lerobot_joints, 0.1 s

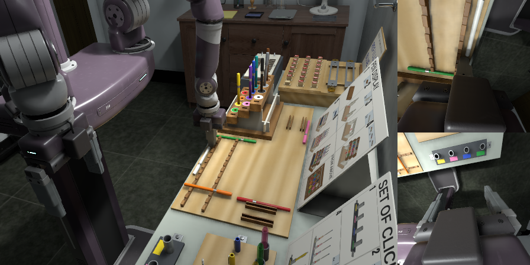R joints 39 2 14 135 0 28 -39, 252 -342 1094, 0 0 -100, 0 -100 0, 94. L joints -4 30 68 89 25 -8 -110, 298 184 824, 1 6 -100, -100 0 -1, 0. Torso joints 817. Base. Camera 612 -634 1459, -33 76 -56, 93 35 -8
{"right_j1.pos": 38.8, "right_j2.pos": 2.4, "right_j3.pos": 14.2, "right_j4.pos": 135.2, "right_j5.pos": 0.0, "right_j6.pos": 28.2, "right_j7.pos": -38.8, "right_grip.pos": 100, "left_j1.pos": -4.4, "left_j2.pos": 30.2, "left_j3.pos": 67.7, "left_j4.pos": 88.9, "left_j5.pos": 25.0, "left_j6.pos": -8.0, "left_j7.pos": -110.4, "left_grip.pos": 0, "t1.pos": 816.5, "forward.pos": 0.0, "left.pos": 0.0, "turn_left.pos": 0.0}

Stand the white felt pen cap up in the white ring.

{"right_j1.pos": 38.8, "right_j2.pos": 2.5, "right_j3.pos": 14.2, "right_j4.pos": 135.2, "right_j5.pos": -0.1, "right_j6.pos": 28.2, "right_j7.pos": -38.7, "right_grip.pos": 100, "left_j1.pos": -5.4, "left_j2.pos": 30.3, "left_j3.pos": 68.8, "left_j4.pos": 88.3, "left_j5.pos": 25.0, "left_j6.pos": -8.6, "left_j7.pos": -109.1, "left_grip.pos": 0, "t1.pos": 816.5, "forward.pos": 0.0, "left.pos": -0.1, "turn_left.pos": 0.0}
